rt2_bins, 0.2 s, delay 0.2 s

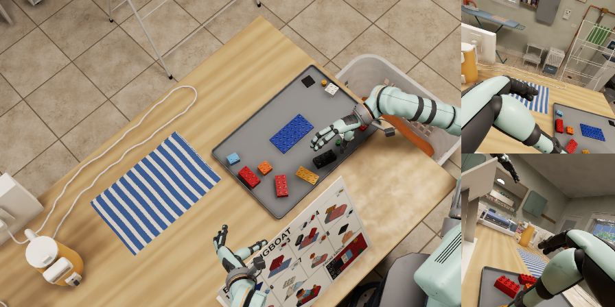R 438 -322 142, 27 63 -73, 71 38 59, 81, tips 13 -10 103, 18 89 104, 3 90 105. L 547 42 362, -15 -84 -53, -98 5 19, 81, tips 13 10 103, 18 -89 104, 3 -90 105. Base. Camera 355 363 1701, 20 -35 -92, -94 -34 -8

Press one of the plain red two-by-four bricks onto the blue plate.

0 143 137 121 78 107 170 0 128 128 128 128 128 128 128 128 128 128 128 128 128 128 128 0 128 128 128 128 128 128 128 128 128 128 128 128
